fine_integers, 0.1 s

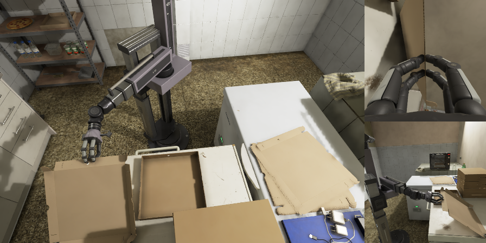R 291 -755 206, 70 -70 -17, 12 -12 99, 0, tips 18 -6 146, 18 6 145, -18 6 145, -18 -6 146. Camera 874 -770 990, -39 46 -80, 78 63 -2
29129,-75466,20556,16422,6817,5708,0,1842,-606,14596,1842,592,14549,-1842,578,14545,-1842,-612,14586

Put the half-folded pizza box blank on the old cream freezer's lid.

28905,-75240,18971,17070,7086,5525,58,1842,466,14112,1842,-1492,13326,-1842,-1624,13221,-1842,874,13915
